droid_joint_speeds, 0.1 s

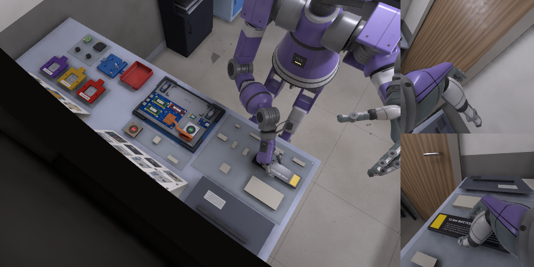R joints 27 7 -51 105 0 -59 68, 391 142 19, -1 59 -81, 100 0 -1, 32, tips 15 14 124, 15 79 125, 6 43 67, -10 40 59. L joints 85 49 -12 128 42 -101 120, 487 247 576, 79 -56 -24, -56 -82 5, 96, tips 15 12 123, 21 -106 124, 4 -106 125, -13 -107 122. Torso joints 501. Base. Camera 848 133 1089, -35 -28 -90, -58 81 -3

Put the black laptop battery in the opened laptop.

[0.05, 0.06, 0.08, 0.36, 0.13, -0.35, -0.06, 0.82, 0.000, 0.000, 0.000, 0.000, 0.000, 0.000, 0.000, 0.000, 0.000, 0.000, 0.000, 0.000, 0.00, 0.00, -0.01, 0.00, 0.00, 0.00, 0.00, 0.00, 0.000, 0.000, 0.000, 0.000, 0.000, 0.000, 0.000, 0.000, 0.000, 0.000, 0.000, 0.000, 0.000, 0.000, 0.000, 0.00]
